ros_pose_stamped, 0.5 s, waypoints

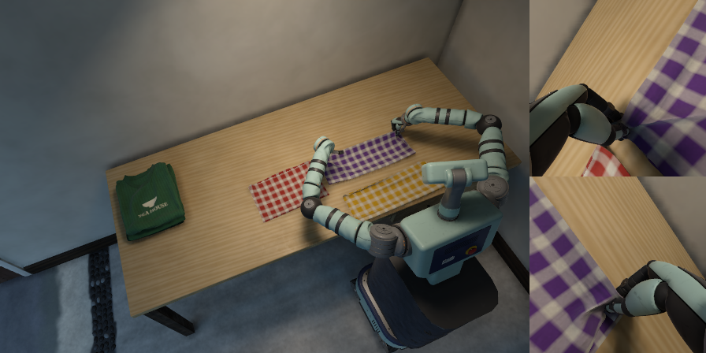R 628 -198 837, -21 -2 -98, 97 13 -21, 0, tips 12 37 105, 18 42 105, 2 42 107. L 643 199 838, -21 5 -98, -95 24 21, 0, tips 13 -37 103, 18 -41 105, 4 -35 104. Base. Camera -228 701 2394, 50 -12 -86, -37 -92 -9
right_pose: {position: {x: 0.6278, y: -0.1979, z: 0.8366}, orientation: {x: -0.653, y: -0.750, z: 0.079, w: 0.072}}
right_gripper: {position: 0.0000}
right_thumb: {thumb_x: 0.0121, thumb_y: 0.0373, thumb_z: 0.1049}
right_index: {index_x: 0.0183, index_y: 0.0419, index_z: 0.1054}
right_middle: {middle_x: 0.0020, middle_y: 0.0424, middle_z: 0.1074}
left_pose: {position: {x: 0.6430, y: 0.1993, z: 0.8382}, orientation: {x: 0.610, y: -0.786, z: -0.085, w: 0.065}}
left_gripper: {position: 0.0000}
left_thumb: {thumb_x: 0.0127, thumb_y: -0.0373, thumb_z: 0.1033}
left_index: {index_x: 0.0183, index_y: -0.0415, index_z: 0.1053}
left_middle: {middle_x: 0.0035, middle_y: -0.0353, middle_z: 0.1039}
base: {forward: 0.0000, left: 0.0000, turn_left: 0.000}

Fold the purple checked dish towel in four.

right_pose: {position: {x: 0.6378, y: -0.1974, z: 0.8269}, orientation: {x: -0.653, y: -0.750, z: 0.078, w: 0.071}}
right_thumb: {thumb_x: 0.0168, thumb_y: 0.0692, thumb_z: 0.0874}
right_index: {index_x: 0.0152, index_y: 0.0212, index_z: 0.0939}
right_middle: {middle_x: 0.0050, middle_y: 0.0275, middle_z: 0.0986}
left_pose: {position: {x: 0.6539, y: 0.1988, z: 0.8281}, orientation: {x: 0.607, y: -0.788, z: -0.085, w: 0.061}}
left_thumb: {thumb_x: 0.0167, thumb_y: -0.0642, thumb_z: 0.0882}
left_index: {index_x: 0.0149, index_y: -0.0194, index_z: 0.0930}
left_middle: {middle_x: 0.0044, middle_y: -0.0274, middle_z: 0.0983}
base: {forward: 0.0001, left: 0.0002, turn_left: 0.000}
